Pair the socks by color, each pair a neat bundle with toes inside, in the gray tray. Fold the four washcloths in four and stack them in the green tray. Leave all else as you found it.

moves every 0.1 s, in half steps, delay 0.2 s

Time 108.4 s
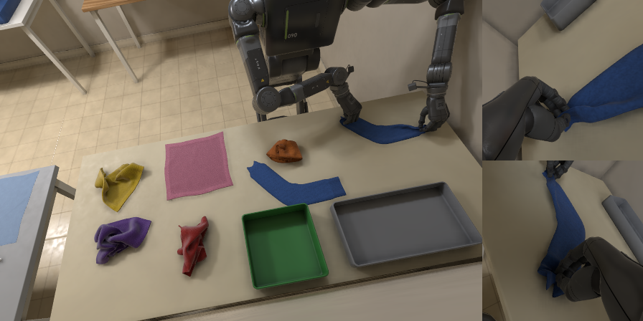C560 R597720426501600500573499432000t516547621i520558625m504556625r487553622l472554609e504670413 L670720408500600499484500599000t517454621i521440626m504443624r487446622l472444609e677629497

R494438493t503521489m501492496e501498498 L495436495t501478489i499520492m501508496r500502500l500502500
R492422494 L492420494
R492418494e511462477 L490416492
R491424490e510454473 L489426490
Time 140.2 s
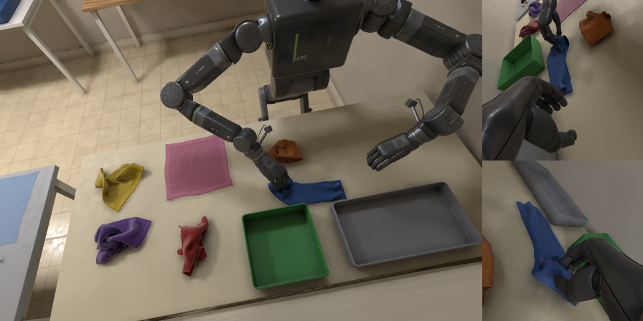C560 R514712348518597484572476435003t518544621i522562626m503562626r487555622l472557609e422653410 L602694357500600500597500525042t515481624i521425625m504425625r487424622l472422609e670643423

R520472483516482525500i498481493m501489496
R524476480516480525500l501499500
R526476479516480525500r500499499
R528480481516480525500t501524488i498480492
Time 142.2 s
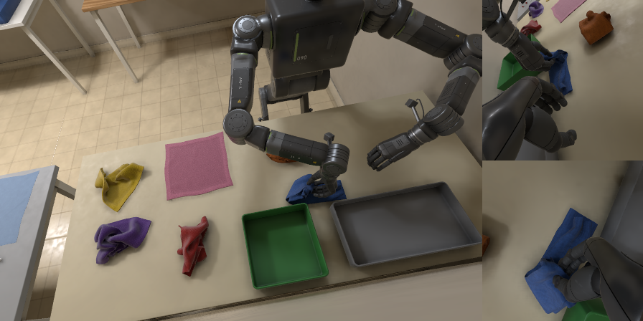C560 R542708340438578503578562496002t519542622i522561626m504559626r487553621l473555609e482647366 L603694357500600500597500525042t515481624i521425625m504425625r487424622l472422609e670643423

R507508502499494504500
hold
hold
hold
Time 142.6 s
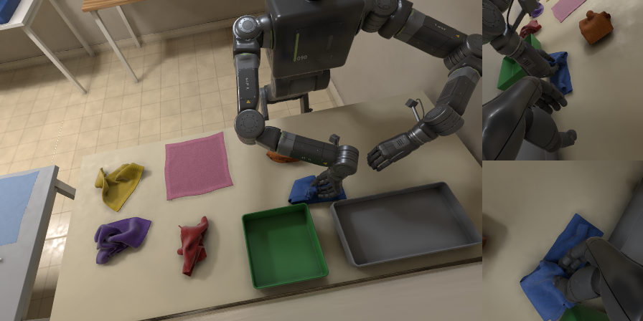C560 R546711341433574498574567502002t519542622i522561626m504559626r487553621l473555609e489648366 L603694357500600500597500525042t515481624i521425625m504425625r487424622l472422609e670643423

hold
hold
R497498503
hold
hold
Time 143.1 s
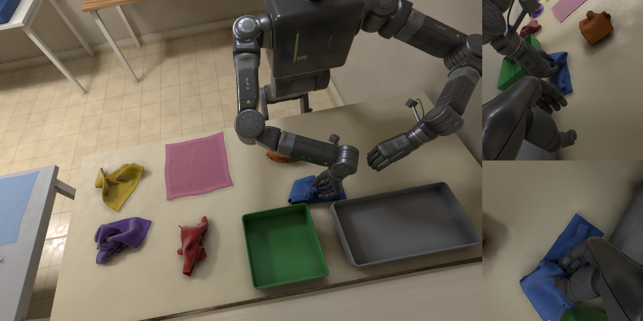C560 R546711341433574498574567502002t519542622i522561626m504559626r487553621l473555609e489648366 L603694357500600500597500525042t515481624i521425625m504425625r487424622l472422609e670643423

hold
R496504501
R494510500
R492514500
R491512498t500525488
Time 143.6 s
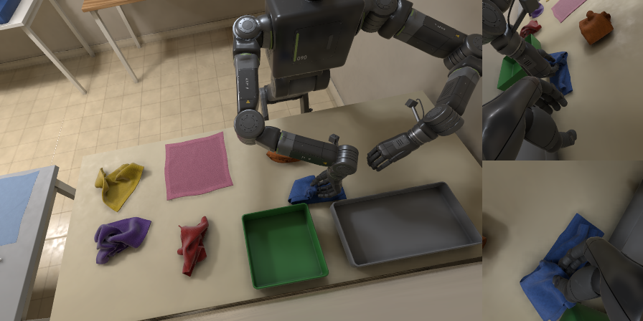C560 R546711341433574498574567502002t519542622i522561626m504559626r487553621l473555609e489648366 L603694357500600500597500525042t515481624i521425625m504425625r487424622l472422609e670643423

R494508500t499516493i499486495m500495497r500503500l499504500
R494504500t497498499i499498498m500503499r500509500l500507500
Rt496485502i499506500m500509500r501512500l500510500
Rt496483502i500508500m500508500r500511500l500508500
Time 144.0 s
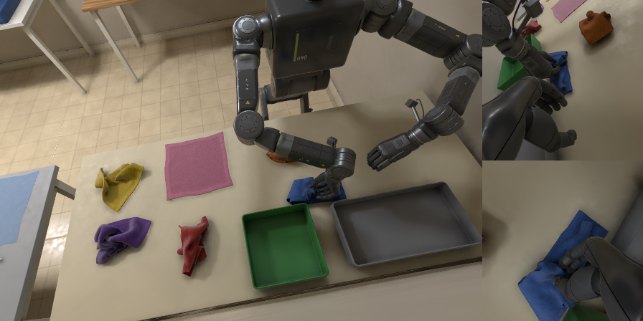C560 R545714340433574498574567502002t519542622i522561626m504559626r487554621l473556609e488650367 L603694357500600500597500525042t515481624i521425625m504425625r487424622l472422609e670643423

Rt497485502m500506500r500507500l500508500
Rt499494501i500503500m500502500l500506500
Rt500499500
Rt501502500
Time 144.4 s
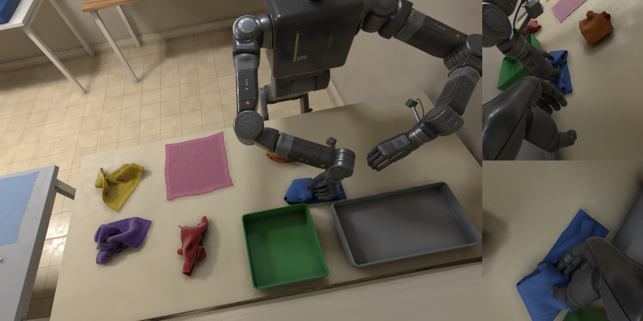C560 R544714340433574498574567502027t515526624i521568626m504568625r487567621l472567609e488650367 L603694357500600500597500525042t515481624i521425625m504425625r487424622l472422609e670643423

Ri500499500
R499498502t500501500
R502498501500500498500
R507496502501500496500
R513492503500500494500
R517488504500500492500t500498500i500503500m500502500r500503500l500502500
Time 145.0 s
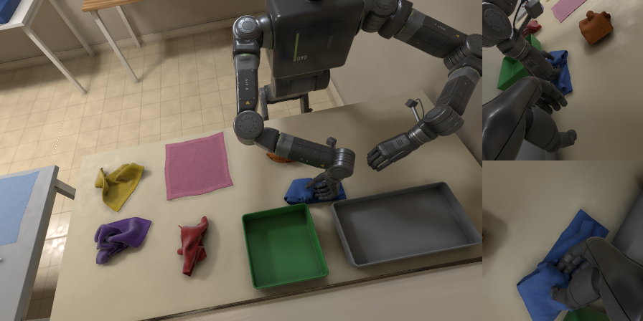C560 R544714340433574498574567502027t515526625i521567625m504568625r487568621l472570609e488650367 L603694357500600500597500525042t515481624i521425625m504425625r487424622l472422609e670643423

R518484506500500492500t500493500i500508500m500507500r500507500l500507500e501494498
R516482504500502490500i500507500r500507500e495492497
R507474502500504484500e479490497
R498464500501506477500
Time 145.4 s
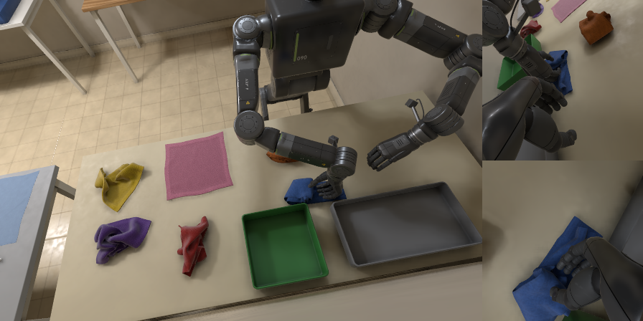C560 R548713341437578498578563502033t515523625i521571626m504571625r487572621l472573609e489650367 L603694357500600500597500525042t515481624i521425625m504425625r487424622l472422609e670643423

R494454501500508475500
R495452503501508477500
R497456503500506482500
R497466503501504485500
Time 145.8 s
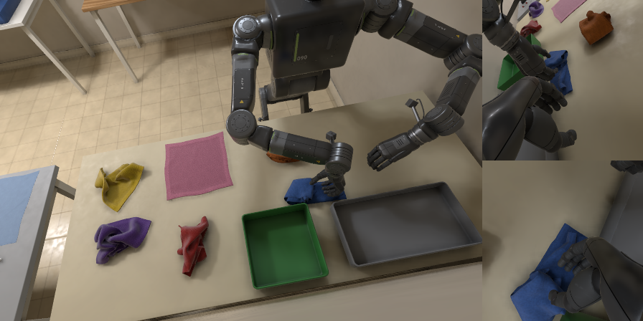C560 R549707341448585500585552499041t515519625i521575626m504575625r487576621l472577609e482648366 L603694357500600500597500525042t515481624i521425625m504425625r487424622l472422609e670643423

R499478502500502492500
R497492503499502496500
R499498502
hold
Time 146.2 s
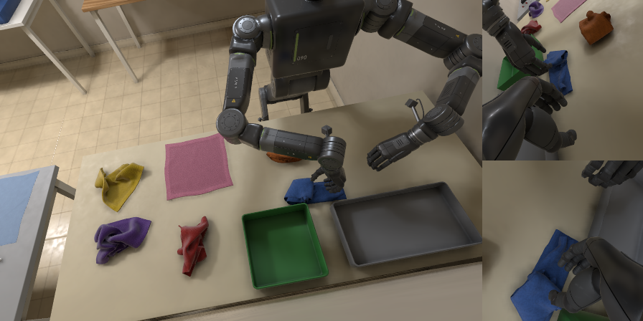C560 R549700341457590502590543496041t515519625i521575626m504575625r487576621l472577609e476647367 L603694357500600500597500525042t515481624i521425625m504425625r487424622l472422609e670643423

hold
R484492502499506496500 L491500498t500501500i500499501m500499500r500499500l500499500
R468484504498512490500 L482502492500502500500
R450478504497518486500 L472502486i500499500
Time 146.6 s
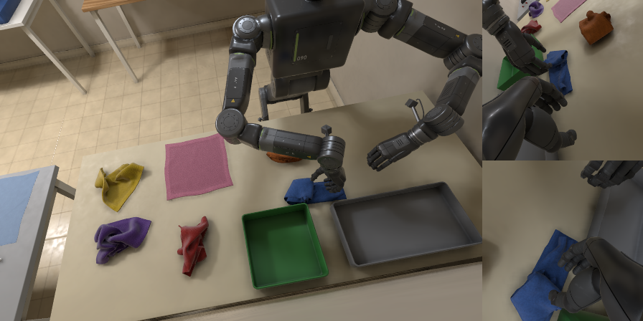C560 R549700341458591502591542496041t515519625i521575626m504575625r487576621l472577609e476647367 L603694357500600500597500525042t515481624i521425625m504425625r487424622l472422609e670643423

R440476507496522484500 L467502483498504500500
R432472509496526483500 L463504482499504502500
R428472510497526480500 L463506482
R426470508495526481500 L463506482499502502500
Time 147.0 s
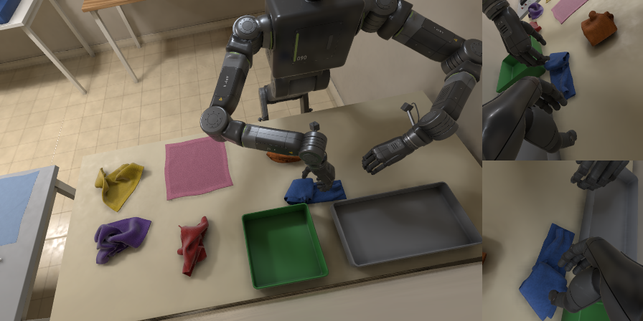C560 R540696342467594504593533483041t515519625i521575626m504575625r487576621l472577609e464647370 L597695354499600500597501523043t515482624i521424625m504424625r487423622l472422609e668644419

R426474510495526481500 L465506482499504502500
R427476512496526483500 L466508486e479504472
R427480512496524484500e420480559 L468508487
R429482514497522488500 L470508489499502502500
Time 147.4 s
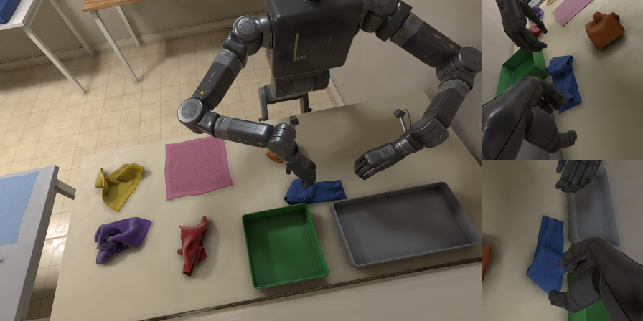C560 R526691344482598506591519464041t515519625i521575626m504575625r487576621l472577609e445646380 L590697350497600499598503521044t515482624i521424625m504424625r487423622l472422609e663647414

R428484516496522493500 L473508490
R427486520497522495500 L475510492499502502500
R423486521497522495500 L473512492
R419486522497522495500 L473516492500502502500
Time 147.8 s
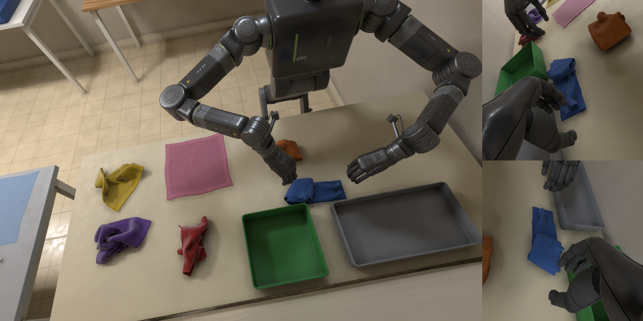C560 R512688346490599505586511450041t515519625i521575626m504575625r487576621l472577609e429642392 L584699347496600499598504519044t515482624i521424625m504424625r487423622l472422609e659648409

R418488525497520495500 L473514492
R419488524497520495500 L475514492499502502500
R421488524497520495500 L476514494
R425490523497518497500 L480514495499502502500
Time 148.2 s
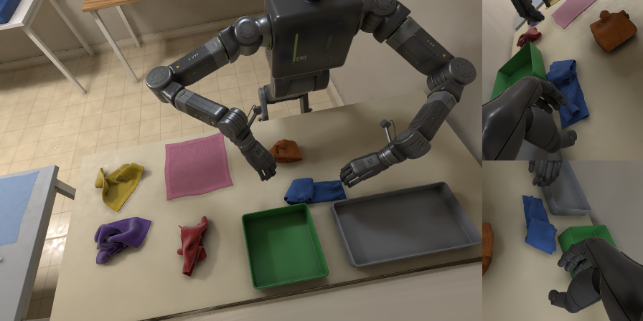C560 R495686350495600504578506437041t515519625i521575626m504575625r487576621l472577609e418635408 L578702345495600500598505518044t515482624i521424625m504424625r487423622l472422609e655650406

R432490523497516497500 L482512494
R437492520497516497500 L484512496
R445492518497514497500 L484510496
R454494515498512499500 L487508497500502500500
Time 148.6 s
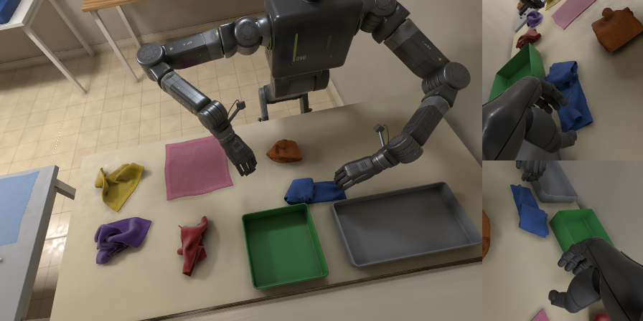C560 R480684355498600502569502428041t515519625i521575626m504575625r487576621l472577609e411625424 L574705344494600499598506517044t515482624i521424625m504424625r487423622l472422609e652652404

R466494513498508499500 L491506498
R483496506 L496504499
R495496503500502500500
hold
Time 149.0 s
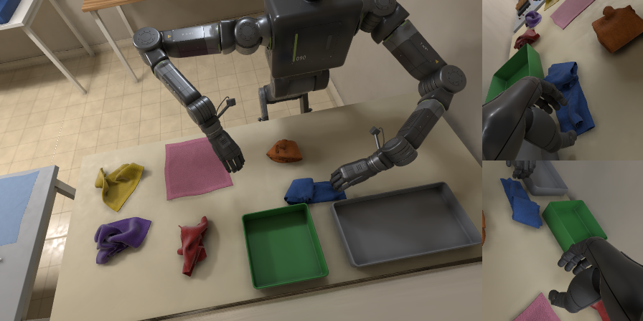C560 R472683357500600500564500423041t515519625i521575626m504575625r487576621l472577609e409617434 L571707343494600499599506516044t515482624i521424625m504424625r487423622l472422609e649654402

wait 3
L502498501
R504498499
hold
R504498501
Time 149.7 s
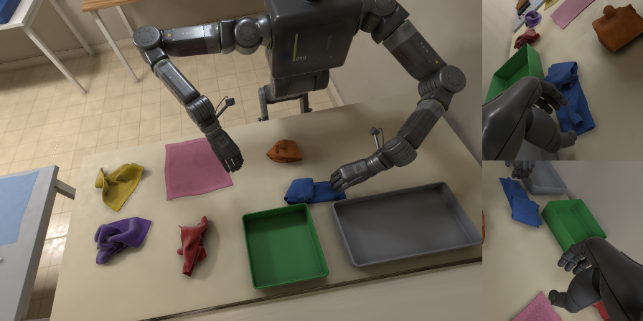C560 R471683357500600500563500423041t515519625i521575626m504575625r487576621l472577609e409617435 L571707343494600499599506516044t515482624i521424625m504424625r487423622l472422609e649654402

hold
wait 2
L500506500t500501500l500499500
L500514498499500502500
L498522499
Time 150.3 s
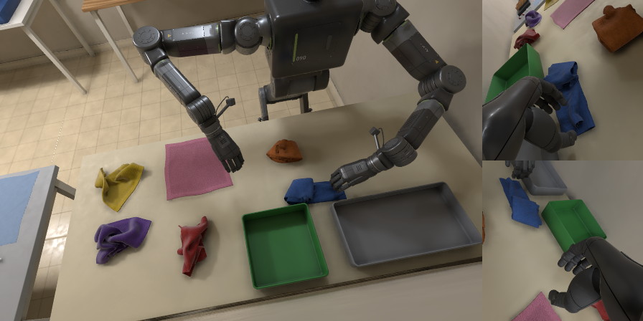C560 R472683357500600500563500423041t515519625i521575626m504575625r487576621l472577609e409617435 L571707343494600499599506516044t515482624i521424625m504424625r487423622l472422609e649654402

L497526497
L495528497
L495526497
L497522497
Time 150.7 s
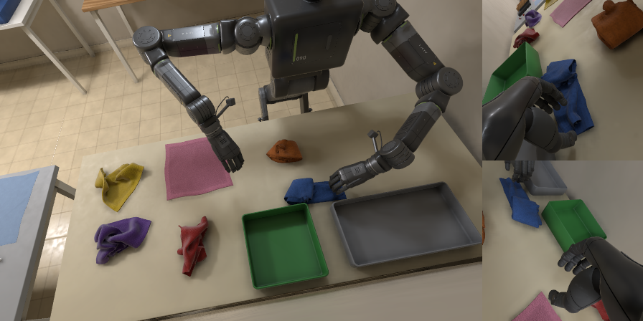C560 R472683357500600500563500423041t515519625i521575626m504575625r487576621l472577609e409617435 L571711342493600499598507516044t515483624i521424625m504424625r487423622l472421609e647656403

L500518498
L500510500
hold
hold
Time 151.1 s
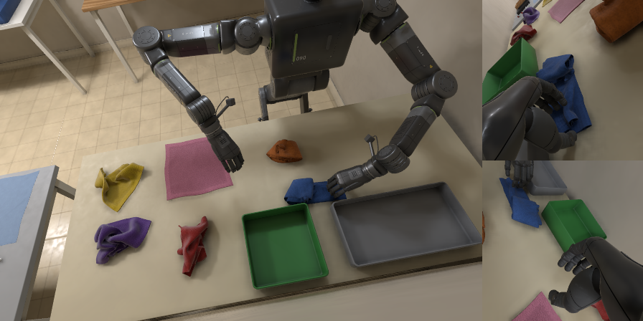C560 R472683357500600500563500423041t515519625i521575626m504575625r487576621l472577609e409617435 L570716342493600499598507516044t515483624i521424625m504424625r487423622l472421609e645659402

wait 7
L502502501
L502504500
L500506500
L500506500
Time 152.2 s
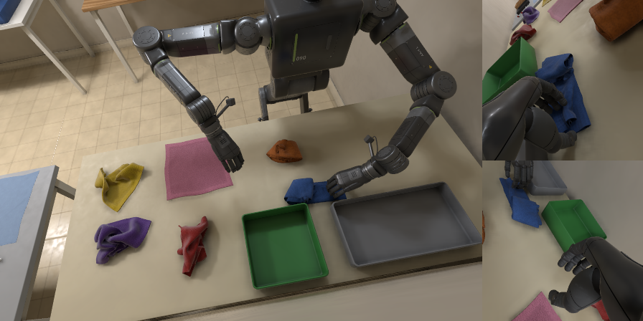C560 R472683357500600500563500423041t515519625i521575626m504575625r487576621l472577609e409617435 L570717342493600498598507516044t515483624i521424625m504424625r487423622l472421609e645659402

L500508502
L500508502
L500508502
L502508501i500499500
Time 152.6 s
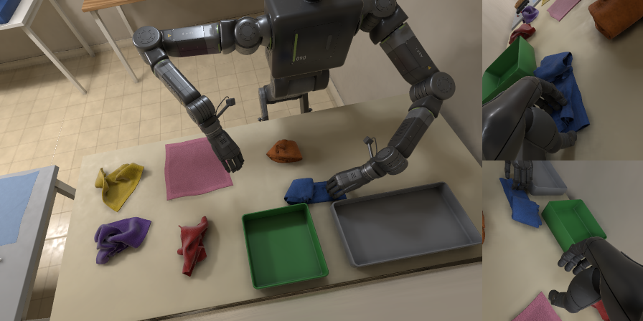C560 R472683357500600500563500423041t515519625i521575626m504575625r487576621l472577609e409617435 L569719341493600498598507516044t515483624i521424625m504424625r487423622l472421609e644660402

L502508501
hold
Lm500499500
Lt500498500i500501500m500502500r500502500l500502500
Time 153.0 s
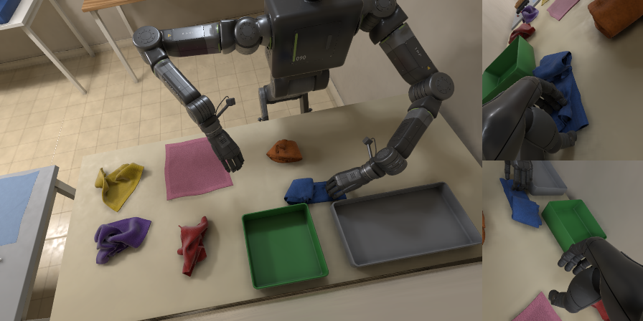C560 R472683357500600500563500423041t515519625i521575626m504575625r487576621l472577609e409617435 L569719341493600498598507516044t515483624i521424625m504424625r487423622l472421609e644660402

L500508502500500502500t501494500i500502500r500506500l500506500
L498508500t501485498i500507499m500504499
L496508501t502476494i500512498m500506498l500504500
L496506501500500502500t502474492i500514497m500508498r500503500l500503500
L498504500t502481494i500513498m500508499r500504500l500505500
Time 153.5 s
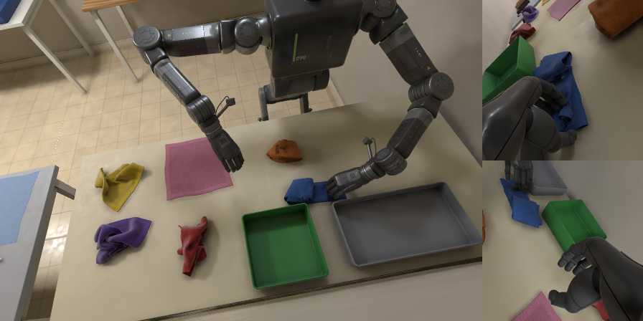C560 R472683357500600500563500423041t515519625i521575626m504575625r487576621l472577609e409617435 L569719341493600498598508516038t515478624i521426625m504426625r487428622l472426609e644660402

Li499509498m500507499r500505500l500505500
L498502500t498517506i500493502m500499502r500503500l500503500
L498504500500500502500t499512505i500496502r500503500l500503500
L496504501t500499501i500502501m500500501r500503500l500503500
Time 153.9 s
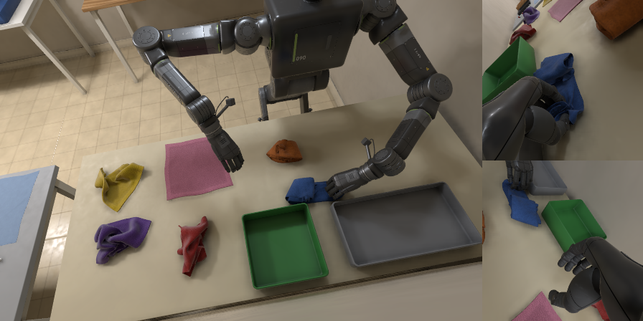C560 R472683357500600500563500423041t515519625i521575626m504575625r487576621l472577609e409617435 L568720341491600498598509516005t517456618i521437623m504435623r487432622l472430609e643661402

L496506501t500501502i500500502m500503501r500504500l500504500
L496506501498500500500t499501502i500501501m500503501r500504500l500504500
L496506501t499501502i500502501m500504501r500505500l500505500
L496506501500500500500i500502501m500504501r500504500
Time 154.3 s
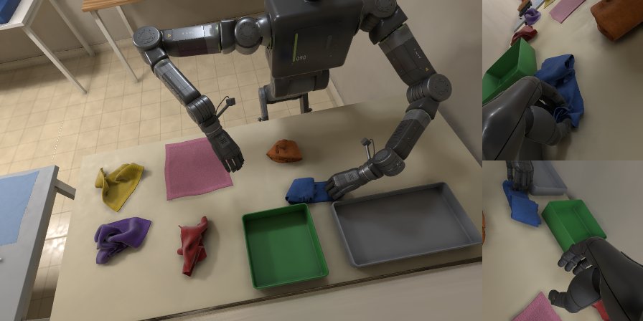C560 R472683357500600500563500423041t515519625i521575626m504575625r487576621l472577609e409617435 L567720341490600499598510516011t516463623i521438624m504436625r487437622l472435609e643661402

Lt500496500i500503501m500505500r500505500l500505500
L496508501t500495500i500503501m500505500r500505500l500506500
L496508501500500500500t500494500i500504501m500506500r500506500l501506500
L498508500i500505500m500506500r500506500l501506500
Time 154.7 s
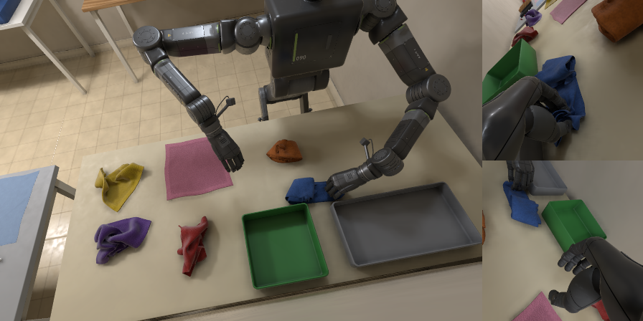C560 R472683358500600500563500423041t515519625i521575626m504575625r487576621l472577609e409617435 L566719341490599498598511516009t515465625i521442625m504441626r487442622l472440609e642661402

Lt500498499i500507499m500506499r500506500l500506500
L502508501i500507498m500507499r500505500
Li500502499m500507499
Lt502485496i500505498m500502498
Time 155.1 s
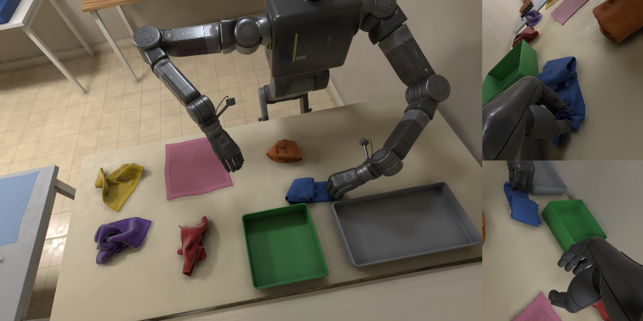C560 R472683358500600500563500423041t515519625i521575626m504575625r487576621l472577609e409617435 L565719341489599498598511517004t514465626i521446626m504447626r487450622l472448610e642662402

Lt503473491i499511496m501504497
Lt504463485i499517493m501507495
Lt505462482i498519491m501509495
L502508501500500500500i501521491
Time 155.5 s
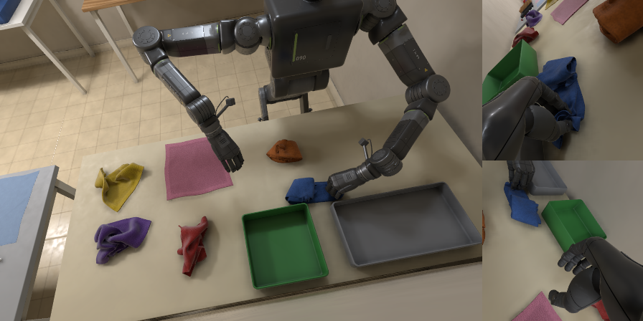C560 R472683357500600500563500423041t515519625i521575626m504575625r487576621l472577609e409617435 L565719341489599498598511517002t514464625i521447626m504448626r487453622l472451609e642662402

Lm501510495
hold
Lt505463482
hold
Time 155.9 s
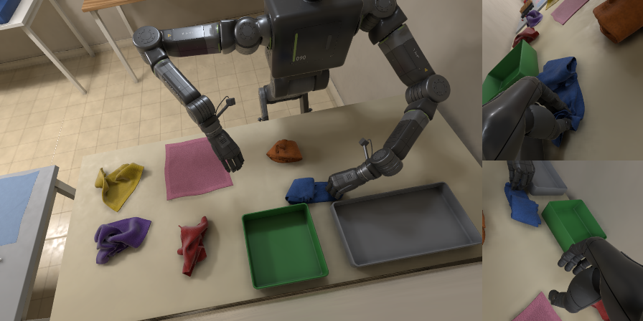C560 R472683357500600500563500423041t515519625i521575626m504575625r487576621l472577609e409617435 L565719341489599498598511517000t514462625i520446626m504448626r487453622l472451609e642662402

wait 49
L500498502501500496500
L497488503502500493500
L490476500501500489500
L487466499501500489500
L484464502503502487500
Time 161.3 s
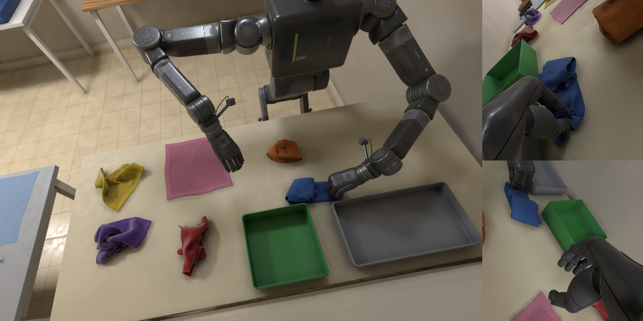C560 R472683357500600500563500423041t515519625i521575626m504575625r487576621l472577609e409617435 L565719341490600498598510517000t514462625i520446626m504448626r487453622l472451609e642661401

L482466502502502485500
L477468499503502481500
L473470499503502479500
L467474498504504476500
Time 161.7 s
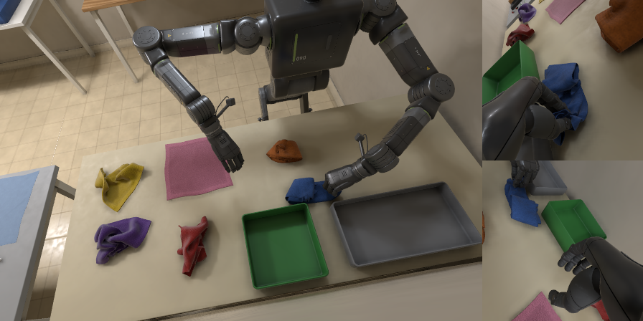C560 R472683357500600500563500423041t515519625i521575626m504575625r487576621l472577609e409617435 L561712341500600500599500516000t514462625i520446627m504448626r487453622l472451609e639656397

L462476497504504474500
L460482498502504475500
L458486498502504475500
L460490498502504475500e426468469
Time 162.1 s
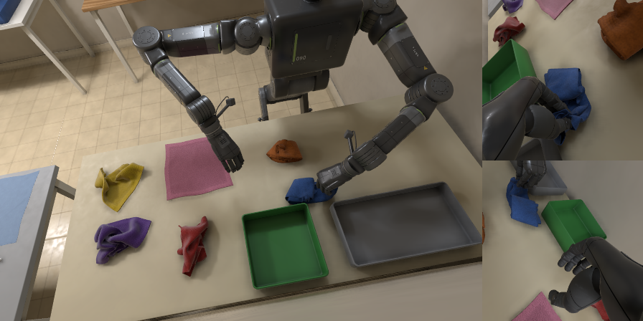C560 R472683357500600500563500423041t515519625i521575626m504575625r487576621l472577609e409617435 L556707340516599503598484513000t514462625i520446627m504448626r487453622l472451609e631649389

L456492498502504475500e421468472
L458494498502504475500
L458498498502504475500
L462500497503504479500
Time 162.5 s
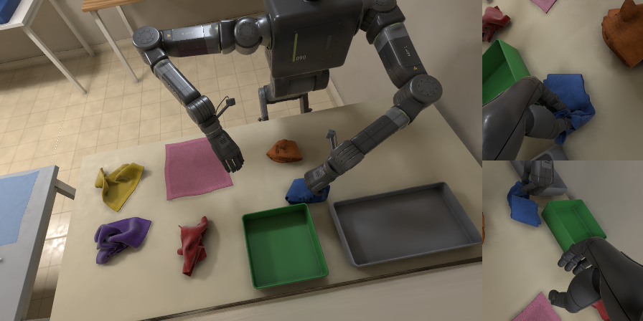C560 R472683357500600500563500423041t515519625i521575626m504575625r487576621l472577609e409617435 L548705340534594504594466510000t514462625i520446627m504448626r487453622l472451609e616643383

L465504499502504483500
L469510501501504485500
L469512501499504486500
L473514500499504488500
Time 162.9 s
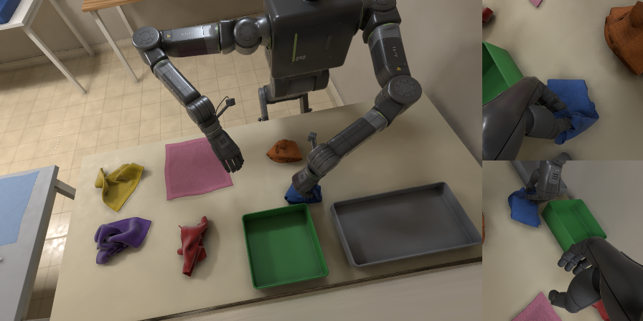C560 R472683357500600500563500423041t515519625i521575626m504575625r487576621l472577609e409617435 L540705339548588505588452507000t514462625i520446627m504448626r487453622l472451609e600640381

L480512501500502490500
hold
hold
hold
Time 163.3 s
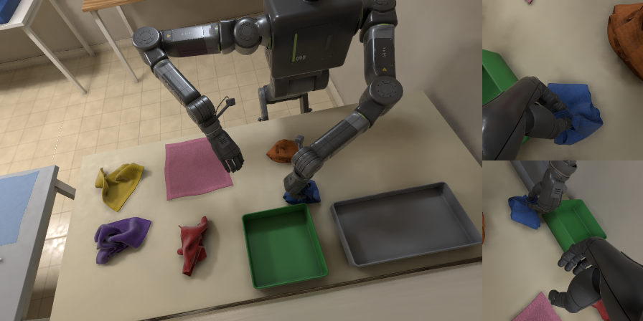C560 R472683357500600500563500423041t515519625i521575626m504575625r487576621l472577609e409617435 L535708339555583504583445505000t514462625i520446627m504448626r487453622l472451609e589641382

hold
hold
hold
L496502501500502502500
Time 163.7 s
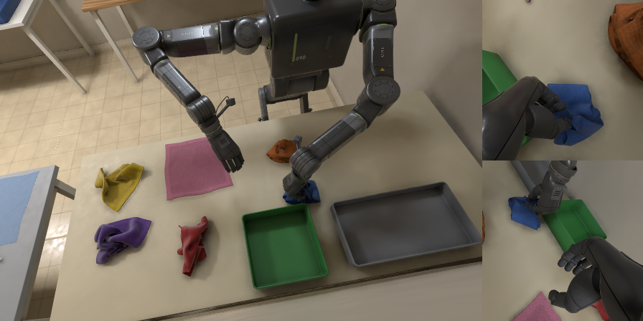C560 R472683357500600500564500423041t515519625i521575626m504575625r487576621l472577609e409617435 L534708339556583503583444505000t514462625i520446627m504448626r487453622l472451609e588641382

L490508502501502504500
L487514505500504508500
L487514505500504508500
L489512505498504509500
L491510504500504508500
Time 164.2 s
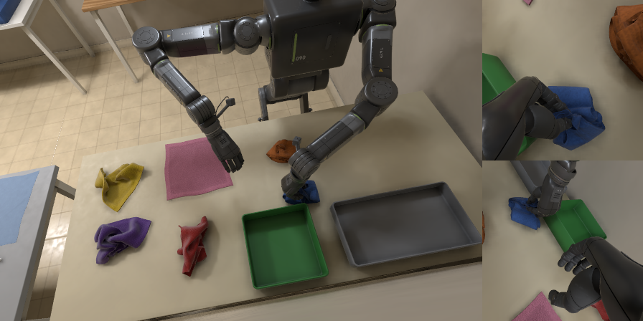C560 R472683357500600500563500423041t515519625i521575626m504575625r487576621l472577609e409617435 L532710339554584503584446504000t514462625i520446627m504448626r487453622l472451609e587642382

L495504503500502506500t504474488i500514494m500504496r500495500l499496500
L498500500t502494496i501500498m500494499r500490500l499488501
L500498500499500502500t501509499i501490499m500487500r499480502l500485500
Lt501512500i501488499m500488500r500486500l501488500
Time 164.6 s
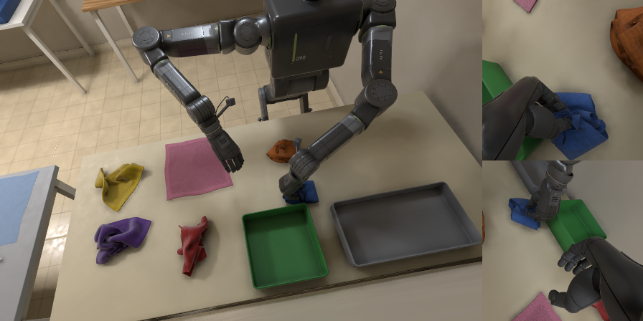C560 R472683357500600500563500423041t515519625i521575626m504575625r487576621l472577609e409617435 L530712339549587501587451502000t514462625i520446627m504448626r487453622l472451609e588644383

L502498501500500502500t500513500i501489499m500491500l501494499
Lt500506500i500496500m500497500r501498499l501496499
Lt500501500
L500498502500500502500i500502500l500498500
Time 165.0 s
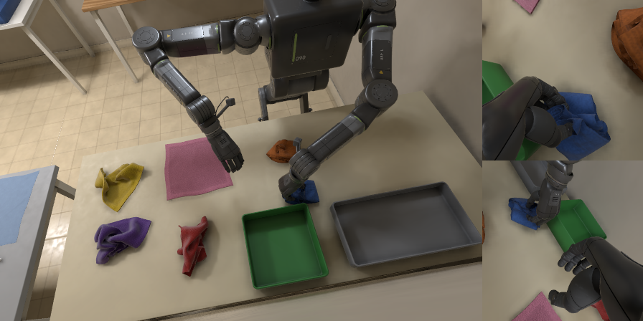C560 R472683357500600500563500423041t515519625i521575626m504575625r487576621l472577609e409617435 L530712339548588501588452502023t515472624i521434625m504434625r487435622l472435610e588644383

Lt500495500r500504500l500503500
L499498502499500504500t501489498i500504499m500502499
L494496501500500506500t501485496i500506498m500504499
L490494500499500511500t501491497i500504499r500502500l500502500
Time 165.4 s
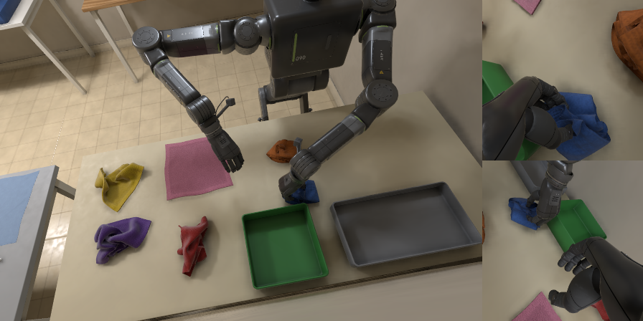C560 R472683357500600500563500423041t515519625i521575626m504575625r487576621l472577609e409617435 L530712339547588502588453502023t515472624i521434625m504434625r488435622l472433609e588644383

L484494500499500515500t500499500i500501500m500501500l500502500
L482494500499500515500t499504502i500498501
L486492501499500515500t499509502i500495501m500495501r500496500l500496501
L492490502499500513500t499517502i500487501m500488501r500490500l499487501
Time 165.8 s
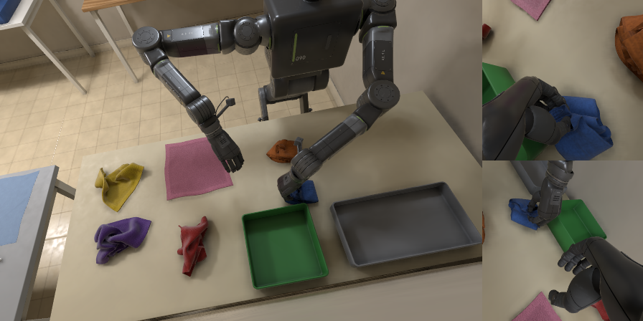C560 R472683357500600500563500423041t515519625i521575626m504575625r487576621l472577609e409617435 L527712339541591501591459502008t516460621i521439624m504437624r488439622l473437609e590645383

L500482502499498515500t500522502i500484501m500485501r500486500l499482500
L505474503500496516500t500517501i500487500m500488500l501487499e536494495
L507460502500496518500r500490500l501493499
L509454504498496517500i500498500
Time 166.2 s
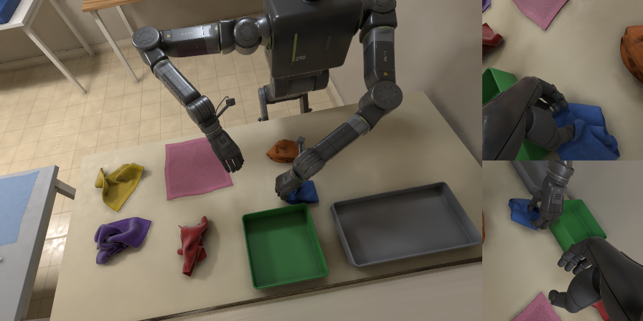C560 R472683357500600500563500423041t515519625i521575626m504575625r487576621l472577609e409617435 L524710339533595501595467503037t515477624i521426625m504426625r488429622l472425610e593646383

L509450504500496516500
L511452503499496515500
L509456502499496513500
L507466502500498510500
